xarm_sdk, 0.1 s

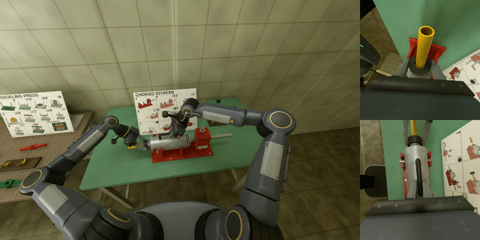R 481 36 177, 7 43 -90, 99 11 13, 13. L 465 188 102, -12 -66 -74, 97 10 -24, 55. Base. Head -2 46. Camera 54 -1 731, 69 -2 -72, -3 -100 0
right.set_servo_cartesian([481.4, 36.2, 176.9, 172.0, -24.3, 99.5])
right.set_gripper_position(97)
left.set_servo_cartesian([464.7, 188.4, 101.7, -162.2, 38.6, 107.1])
left.set_gripper_position(428)
base.move(0.0, 0.0, 0.0)
head.move(-1.8, 46.0)

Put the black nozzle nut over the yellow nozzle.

right.set_servo_cartesian([481.4, 36.0, 175.2, 172.0, -24.4, 99.5])
right.set_gripper_position(2)
left.set_servo_cartesian([464.6, 186.2, 101.9, -162.2, 38.6, 107.1])
left.set_gripper_position(354)
